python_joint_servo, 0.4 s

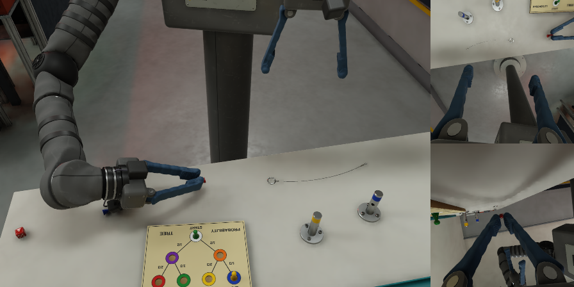R joints 54 22 -63 66 -87 102 -123, 489 20 47, -50 79 -36, -85 -53 0, 7. L joints 96 53 -68 130 -122 138 -148, 358 212 265, 0 0 -100, 6 -100 0, 124. Camera 931 179 634, -68 -17 -72, -21 98 -3
right.servo_j([0.947, 0.388, -1.091, 1.155, -1.522, 1.777, -2.141])
right.gripper.move(0.007)
left.servo_j([1.675, 0.927, -1.185, 2.273, -2.121, 2.404, -2.581])
left.gripper.move(0.124)

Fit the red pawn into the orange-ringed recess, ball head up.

right.servo_j([1.054, 0.403, -1.127, 1.303, -1.662, 1.678, -2.039])
